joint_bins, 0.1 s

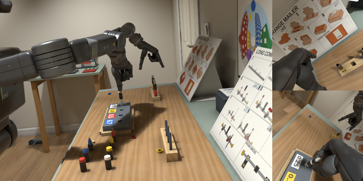R joints 105 13 -92 79 111 -58 -21, 495 98 118, 0 -1 -100, 10 99 -1, 2, tips 14 34 124, 16 59 125, 7 44 71, -10 40 63, -21 39 57. L joints 97 54 -74 67 76 -70 13, 644 417 140, 0 0 -100, -100 0 0, 71, tips 16 12 123, 16 -104 124, 6 -44 74, -10 -40 66, -22 -39 60. Torso joints 231. Base. Camera 581 -996 371, -2 97 -24, 100 0 -10

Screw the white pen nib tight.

139 128 116 140 108 137 180 0 128 128 128 128 128 128 128 128 128 128 128 128 128 128 127 128 128 128 128 128 128 128 190 128 128 128 128 128 128 128 128 128 128 128 128 128 128 128 128 128 128 128
